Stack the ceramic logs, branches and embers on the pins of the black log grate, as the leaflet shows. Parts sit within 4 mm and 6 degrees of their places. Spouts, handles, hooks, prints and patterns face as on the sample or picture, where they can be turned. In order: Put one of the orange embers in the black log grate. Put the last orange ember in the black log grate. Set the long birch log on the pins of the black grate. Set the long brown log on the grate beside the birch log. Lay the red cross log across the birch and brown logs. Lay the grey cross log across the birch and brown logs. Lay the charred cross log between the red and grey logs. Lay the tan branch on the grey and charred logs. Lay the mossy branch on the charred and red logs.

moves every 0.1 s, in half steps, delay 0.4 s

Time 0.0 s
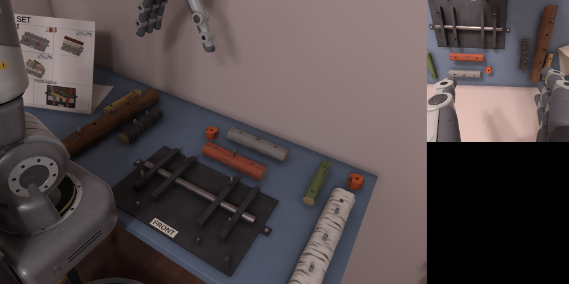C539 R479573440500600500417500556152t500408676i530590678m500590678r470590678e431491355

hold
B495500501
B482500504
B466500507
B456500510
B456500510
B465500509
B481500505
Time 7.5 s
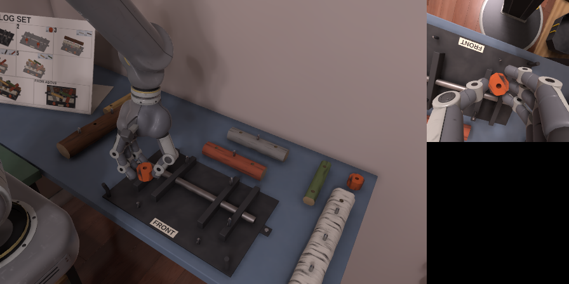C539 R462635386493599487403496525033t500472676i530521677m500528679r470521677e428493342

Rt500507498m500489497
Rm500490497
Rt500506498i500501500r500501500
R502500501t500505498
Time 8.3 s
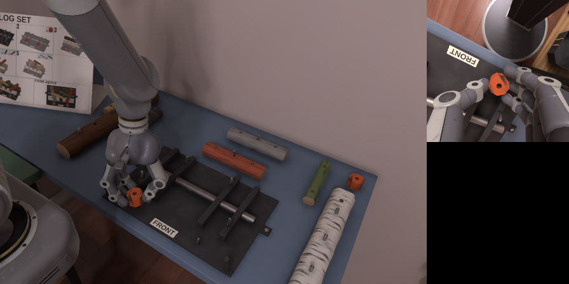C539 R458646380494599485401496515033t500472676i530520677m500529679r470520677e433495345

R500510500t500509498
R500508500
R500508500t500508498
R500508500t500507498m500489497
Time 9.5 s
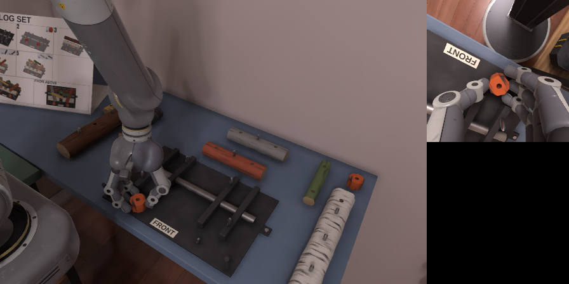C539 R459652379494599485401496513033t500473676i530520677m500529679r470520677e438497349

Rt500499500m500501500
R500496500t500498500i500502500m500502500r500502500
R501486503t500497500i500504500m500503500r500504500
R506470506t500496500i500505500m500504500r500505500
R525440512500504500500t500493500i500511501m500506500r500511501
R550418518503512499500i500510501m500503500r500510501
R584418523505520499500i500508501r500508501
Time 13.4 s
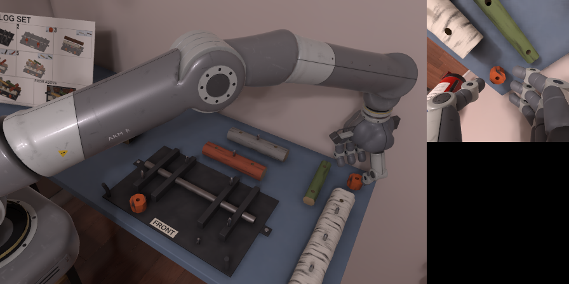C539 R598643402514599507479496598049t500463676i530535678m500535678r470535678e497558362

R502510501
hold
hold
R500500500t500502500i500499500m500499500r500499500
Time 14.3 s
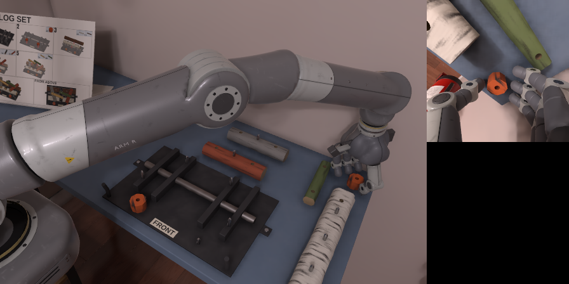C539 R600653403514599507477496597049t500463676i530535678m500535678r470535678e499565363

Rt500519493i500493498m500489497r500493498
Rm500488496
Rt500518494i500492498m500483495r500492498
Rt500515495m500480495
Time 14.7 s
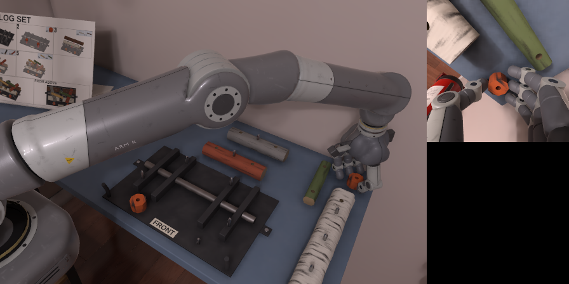C539 R600653403514599507477496597036t500470676i530527677m500530679r470527677e499565363

R499502502t500513496
Rt500511496i500499500m500480495r500499500
Rt500510498i500501501m500481496r500501501
R499502502t500509498m500482496
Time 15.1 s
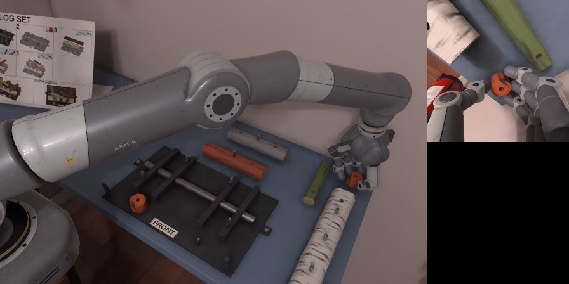C539 R600653403514599507477496597034t500476674i530519675m500533679r470519675e499565363

Rt500509498i500502501r500502501
Rt500509498m500486497
R500494500t500507497i500502500m500487497r500502500
R500482500t500507498i500502501r500502501
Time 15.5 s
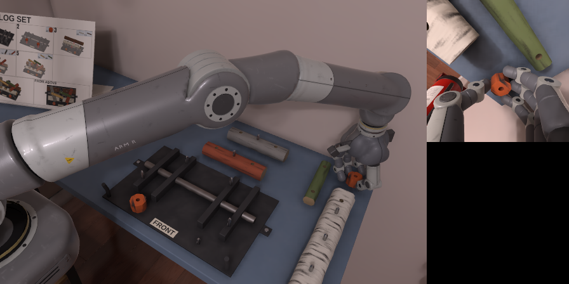C539 R600653403514599507477496597034t500475675i530518676m500532679r470518676e499565363

R489460496500496500500t500506498i500502501r500502501
R469438486500490500500m500485496
R453428477500488500500i500501500r500501500
R439444469500484500500
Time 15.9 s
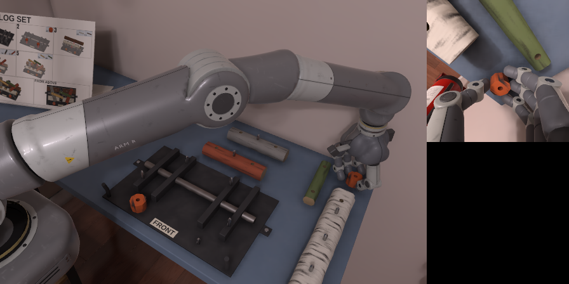C539 R599652403514599507477496597035t500474675i530520676m500532679r470520676e499565363

R429468468500480500500m500486497
R419480464499478502500
R407486457499474502500t500508498i500499500m500485497r500499500
R397490454499472502500t500509498
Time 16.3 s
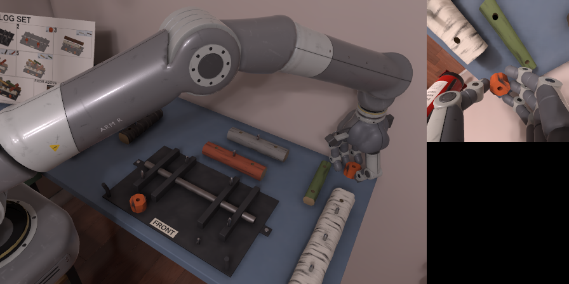C539 R592640400514599509470496595035t500474676i530521677m500531679r470521677e494548360

R389492449499470502500m500485496
R383494446499468502500m500486496
R380496444500466504500t500508498m500488497
R380494444500466504500t500507498i500501500r500501500
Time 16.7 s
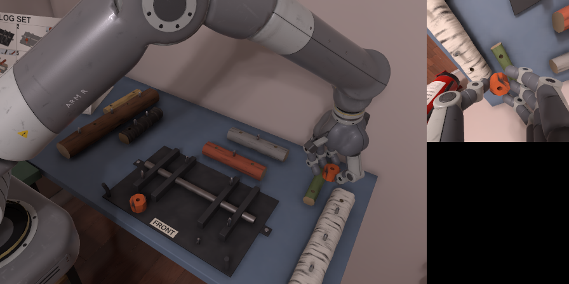C539 R573636391513599511453496588035t500473676i530521677m500531679r470521677e483526352

R381494446499468502500t500506498m500489497
R379494445499468502500
R379494445500466504500m500488497
R382496445500466504500m500487496
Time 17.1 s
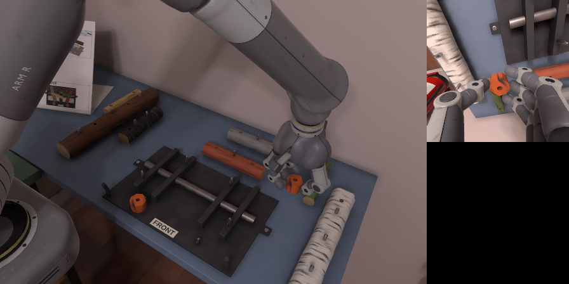C539 R547634379510599514432496574035t500473676i530520677m500531679r470520677e468510341

R382504445498466503500
R383516446499468502500
R403540455501472503500t500508498
R430564469500480504500t500509498i500499500m500487497r500499500
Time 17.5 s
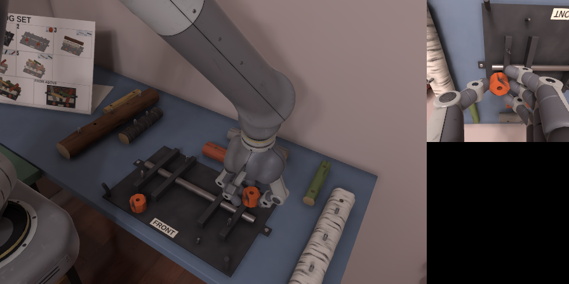C539 R521633367506599516416497554035t500473676i530521677m500531679r470521677e451499331

R463560483498490503500
R485540494499496502500
R497518498m500488497
hold
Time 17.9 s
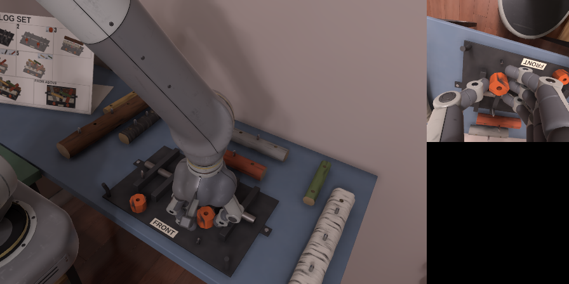C539 R498639356503599517406497534035t500472676i530521677m500530679r470521677e436493328

Rt500507498i500501500m500489497r500501500
Rt500506498
hold
Ri500501500
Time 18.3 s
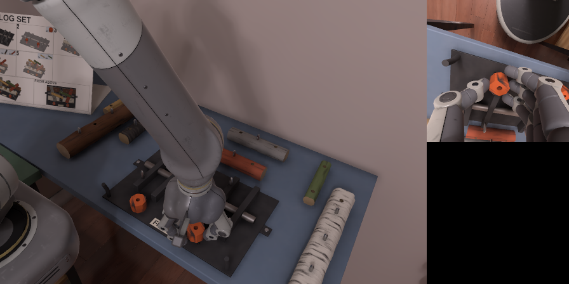C539 R495647355501599516405496531035t500473676i530521677m500531679r470521677e443495327

Rm500487496
R500498500t500507498
hold
Rt500508498i500499500
hold
Rr500499500
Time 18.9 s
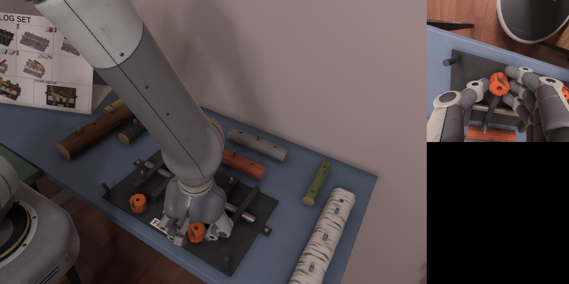C539 R495646355501599516405496531035t500472676i530522677m500530679r470521677e443495327

R501500498
R505500496
R506500494500502500500
R506498494
R505498496500502500500
hold
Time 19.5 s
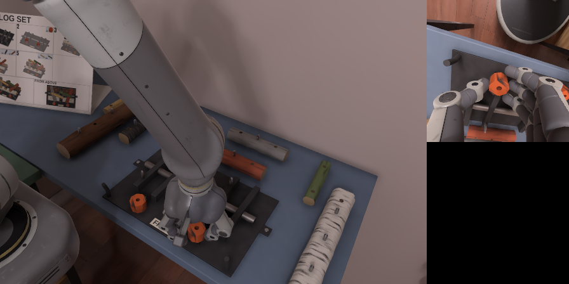C539 R495646355501599516405496531035t500472676i530521677m500530679r470521677e443495326

R501500498
hold
hold
hold
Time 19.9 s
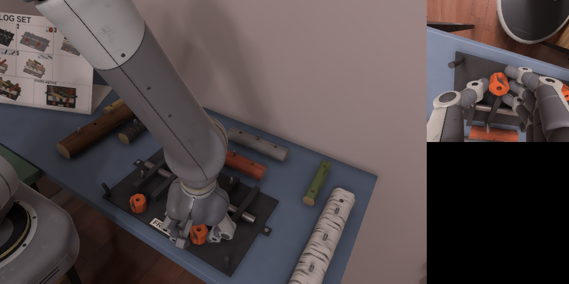C539 R496646353501599516406496533035t500472676i530521677m500530679r470521677e443495326

R497504501502502501500
R497508501
R498508499
R500508500e511504490
R500510500e513506486
R501510498t500507498i500501500m500488497r500501500e513504489
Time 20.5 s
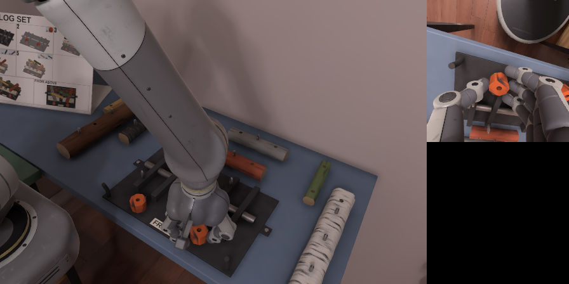C539 R496646354501599517406496533035t500472676i530521677m500530679r470521677e443496326

R500508500e511504493
R498508499e511504493
R498510499t500508498e511506493
R500510500e512506491
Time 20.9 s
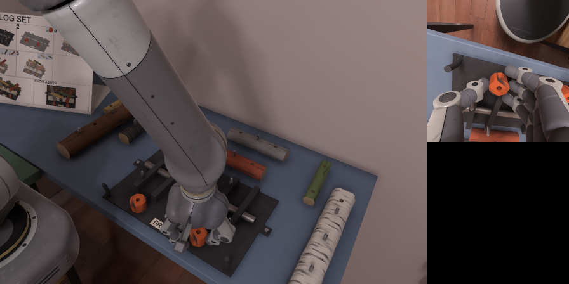C539 R496648353501599517406495533035t500472676i530521677m500530679r470521677e446497324

R500510500i500499500m500487497e512506491
R500506500e509504493
R500502500e504502498
R500502500e503502499
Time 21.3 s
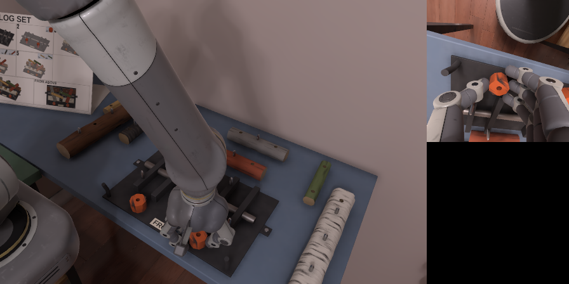C539 R496651353501599517406495533035t500472676i530522677m500530679r470521677e449498322

Re502502501
hold
Rt500505499m500492498
R500500500t500501500m500499500
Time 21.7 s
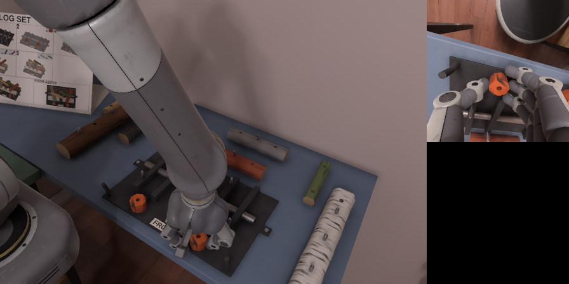C539 R496652353501599517406495533035t500472676i530521677m500530679r470522677e450498321

Rt500499500i500501500m500501500r500501500e500502493
R500498500t500497500i500503500m500502500r500503500
R498494499t500496500i500505500m500503500r500505500
R499482497t500493499i500508500m500506499r500508500e484492495
R509462493499502502500t500486499i500517501m500513499r500516501e467486497
R530432488497504501500t500485499i500518501m500512499r500517501
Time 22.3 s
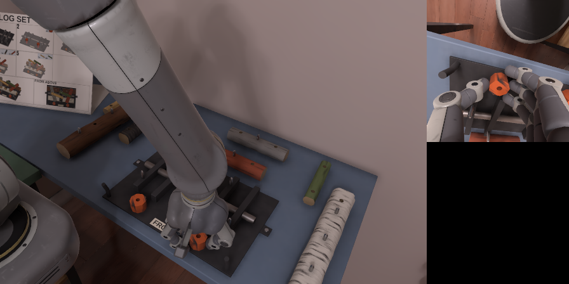C539 R496652353501599517406495533037t500471677i530521677m500532679r470522677e450498321

R561418487495506501500m500507500r500514501
R594430490494508503500
R620456494494512503500i500503500
R634486497493514505500t500499500
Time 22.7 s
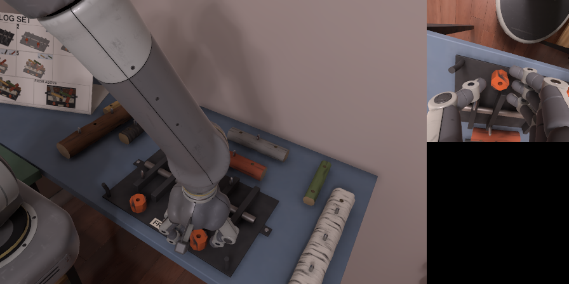C539 R497646352501599516406495534055t500462676i530533677m500540678r470533677e446497320

R634506500491512504500
R635514503492512502500
R634516504492514502500
R631516502490514501500
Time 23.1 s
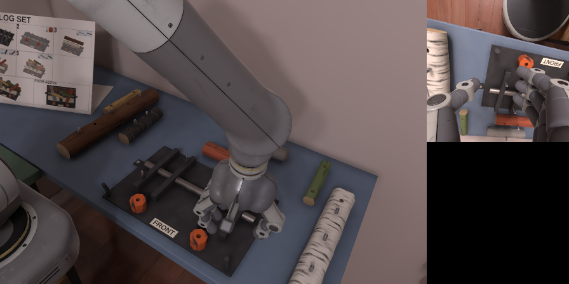C539 R519632350500599512409495541068t500454676i530543678m500545678r470543678e446497321

R615516502492512502500
R580510503496508500500
R545506503497504498500
R518502501
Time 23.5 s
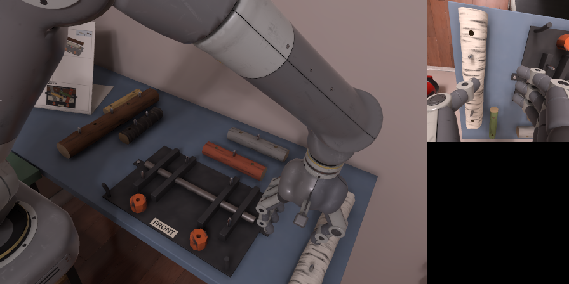C539 R548635350497600505414494551068t500454676i530543678m500545678r470543678e469509321

hold
hold
hold
hold
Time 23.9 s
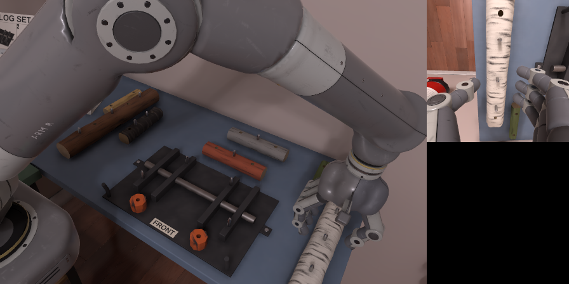C539 R563637351496600502417495555068t500454676i530543678m500545678r470543678e483521325

R499514502
R498530503
R498544503501498498500
R498550503
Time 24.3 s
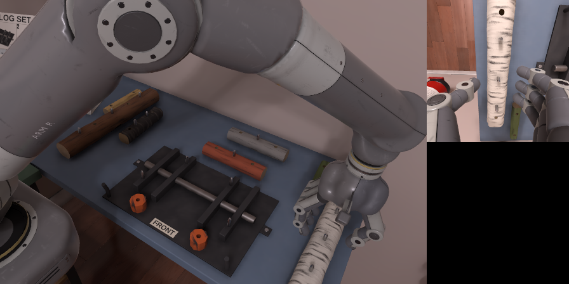C539 R563637351496600502417496555068t500454676i530543678m500545678r470543678e483521325

R497546501
R497536501
R497524501
R499514502
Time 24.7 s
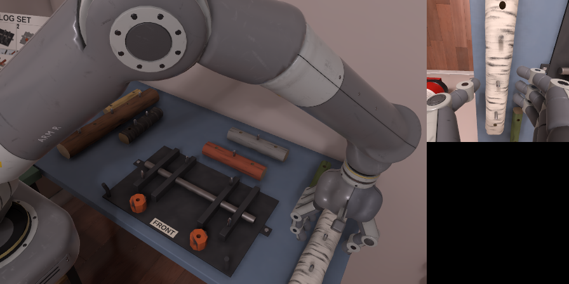C539 R563644351497600502416496554068t500454676i530543678m500545678r470543678e484523325

hold
hold
hold
hold
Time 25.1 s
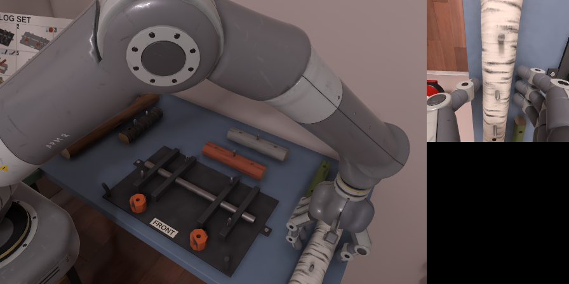C539 R563652351497600502416496554068t500454676i530543678m500545678r470543678e487526325

hold
Rt500508500i500492500m500491500r500492500
R500502500t500512500i500488500m500488500r500488500
Rt500512500i500488500m500488500r500488500
R498504499t500502500i500501500m500499500r500499500
R498502499t500507498i500499499m500499499r500499499
Rt500516496i500495498m500495498r500495498
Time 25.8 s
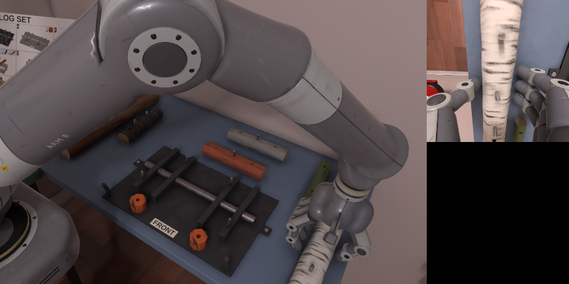C539 R563652352497600502416496554066t500454676i530542678m500543678r470543678e487527325

Rt500521495i500491498m500491498r500491498
Rt500519495
R497498501t500521494i500488498m500488498r500488498
R499490502
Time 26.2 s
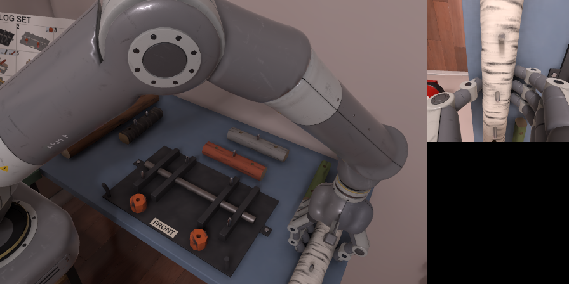C539 R563652351497600502416497554053t500460676i530537678m500536678r470536678e488527325

R497476501500502500500
R488444505500508500500
R473416510500516500500
R444406521500532500500
R417418530500548500500
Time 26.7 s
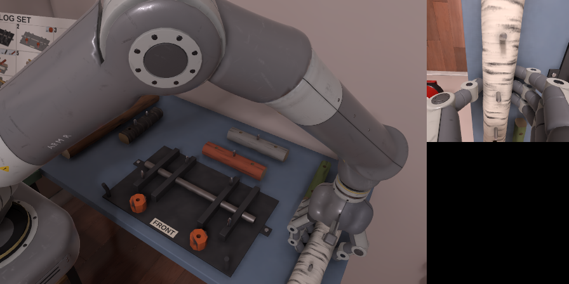C539 R562652351497600502416496555050t500462675i530535678m500535678r470535678e488527325

R397448537500558500500
R388476541500564500500
R385492542501566503500
R385498542501566503500
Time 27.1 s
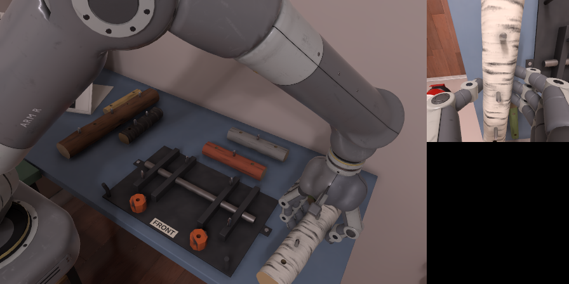C539 R551634356498600503432496573050t500462675i530535678m500535678r470535678e473512327

R385500542499566502500
R385500542499566502500
R385500542502566501500
R386502540502566501500
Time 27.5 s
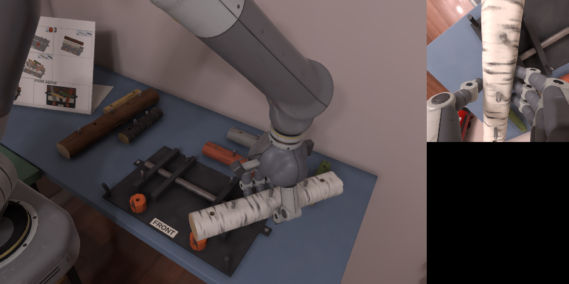C539 R526632365500600504475496597050t500462675i530535678m500535678r470535678e455501333

R392504539501562503500
R403508536501556503500
R432514525501540503500
R464518514501522503500
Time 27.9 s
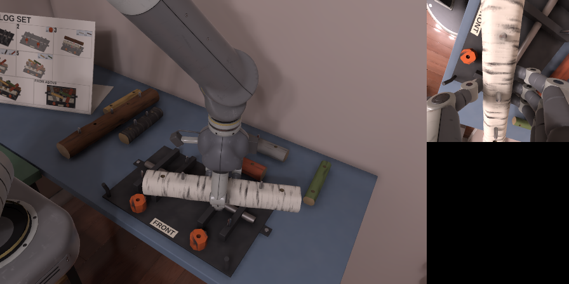C539 R504633373502600504519496598050t500462675i530535678m500535678r470535678e442496336

R488510505
R497502501500502500500
hold
hold
